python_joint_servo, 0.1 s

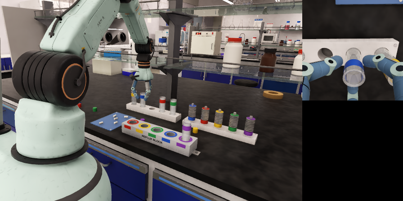R joints -15 35 87 -3 49 -42, 523 147 899, 0 0 -100, 52 86 0, 37, tips 0 -26 147, 23 13 147, -23 14 146. Torso joints 260. Base. Camera -284 -437 1205, 79 53 -31, 56 -83 2
arm.servo_j([-0.265, 0.617, 1.522, -0.048, 0.861, -0.736])
arm.gripper.move(0.037)
arm.move_thumb(0.000, -0.026, 0.147)
arm.move_index(0.023, 0.013, 0.147)
arm.move_middle(-0.023, 0.014, 0.146)
torso.move(0.260)
base.move(0.000, 0.000, 0.000)

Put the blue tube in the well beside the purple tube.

arm.servo_j([-0.264, 0.629, 1.527, -0.048, 0.843, -0.735])
arm.gripper.move(0.030)
arm.move_thumb(0.000, -0.021, 0.145)
arm.move_index(0.016, 0.009, 0.144)
arm.move_middle(-0.016, 0.010, 0.143)
